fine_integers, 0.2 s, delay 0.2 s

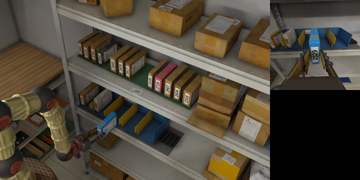R 576 30 131, 94 1 -34, 1 -100 1, 33. Base. Camera -233 -797 1483, 61 43 -67, 58 -81 0
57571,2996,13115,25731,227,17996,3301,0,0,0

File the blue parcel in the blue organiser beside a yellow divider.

57416,4619,8866,25802,248,18010,0,-12,2,3
